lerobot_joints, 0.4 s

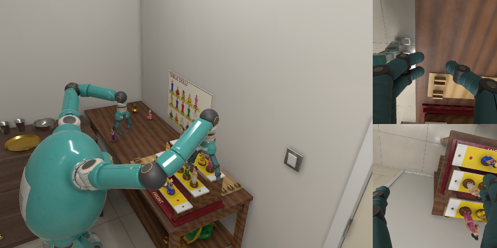R joints 125 92 -81 80 109 -115 -85, 441 -442 1205, 1 1 -100, -24 97 0, 126, tips 0 -75 145, 12 75 146, -12 74 146. L joints 103 100 -79 122 -74 85 47, 382 341 1011, 1 0 -100, 100 4 1, 30, tips 0 24 146, 12 -23 147, -12 -23 146. Torso joints 454. Base. Camera -173 -1219 1907, 49 74 -45, 85 -53 5
{"right_j1.pos": 125.4, "right_j2.pos": 92.0, "right_j3.pos": -80.6, "right_j4.pos": 80.0, "right_j5.pos": 108.8, "right_j6.pos": -115.1, "right_j7.pos": -84.8, "right_grip.pos": 100, "right_thumb_x.pos": 0.0, "right_thumb_y.pos": -75.2, "right_thumb_z.pos": 145.3, "right_index_x.pos": 11.5, "right_index_y.pos": 74.6, "right_index_z.pos": 146.4, "right_middle_x.pos": -11.5, "right_middle_y.pos": 74.3, "right_middle_z.pos": 146.5, "left_j1.pos": 102.8, "left_j2.pos": 100.0, "left_j3.pos": -79.3, "left_j4.pos": 122.5, "left_j5.pos": -74.0, "left_j6.pos": 85.2, "left_j7.pos": 47.3, "left_grip.pos": 24, "left_thumb_x.pos": 0.0, "left_thumb_y.pos": 24.1, "left_thumb_z.pos": 145.5, "left_index_x.pos": 11.5, "left_index_y.pos": -23.0, "left_index_z.pos": 147.0, "left_middle_x.pos": -11.5, "left_middle_y.pos": -22.7, "left_middle_z.pos": 146.2, "t1.pos": 454.2, "forward.pos": 0.0, "left.pos": 0.0, "turn_left.pos": 0.0}

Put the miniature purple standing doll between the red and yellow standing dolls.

{"right_j1.pos": 125.5, "right_j2.pos": 92.0, "right_j3.pos": -80.6, "right_j4.pos": 80.1, "right_j5.pos": 108.8, "right_j6.pos": -115.1, "right_j7.pos": -84.7, "right_grip.pos": 100, "right_thumb_x.pos": 0.0, "right_thumb_y.pos": -75.9, "right_thumb_z.pos": 144.8, "right_index_x.pos": 11.5, "right_index_y.pos": 74.5, "right_index_z.pos": 146.5, "right_middle_x.pos": -11.5, "right_middle_y.pos": 74.2, "right_middle_z.pos": 146.5, "left_j1.pos": 96.6, "left_j2.pos": 110.0, "left_j3.pos": -80.2, "left_j4.pos": 114.7, "left_j5.pos": -74.3, "left_j6.pos": 83.7, "left_j7.pos": 23.7, "left_grip.pos": 24, "left_thumb_x.pos": 0.0, "left_thumb_y.pos": 24.4, "left_thumb_z.pos": 145.4, "left_index_x.pos": 11.5, "left_index_y.pos": -23.1, "left_index_z.pos": 146.9, "left_middle_x.pos": -11.5, "left_middle_y.pos": -22.4, "left_middle_z.pos": 146.1, "t1.pos": 454.2, "forward.pos": 0.2, "left.pos": 0.3, "turn_left.pos": 0.0}
